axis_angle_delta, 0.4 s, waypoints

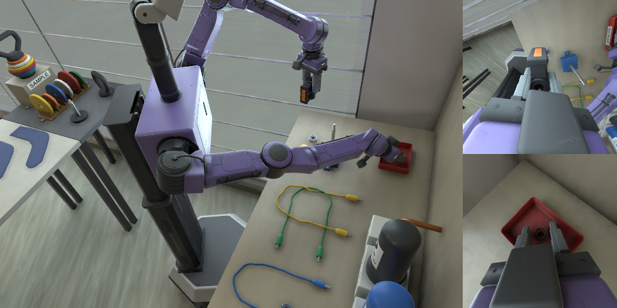R 792 -17 885, 63 32 -71, 46 -89 0, 40. L 508 155 1106, 0 0 -100, 60 -80 0, 35. Base. Camera 325 -840 1838, -10 69 -72, 99 0 -14

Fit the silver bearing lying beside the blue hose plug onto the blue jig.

right position: -1.0 -1.0 5.0; rotation: -0.72 -0.06 -0.69 0.4; gripper: 5.4
left position: 0.0 0.0 0.1; rotation: 0.48 0.20 -0.85 0.2; gripper: 1.0
base: 0.1 0.0 0.0
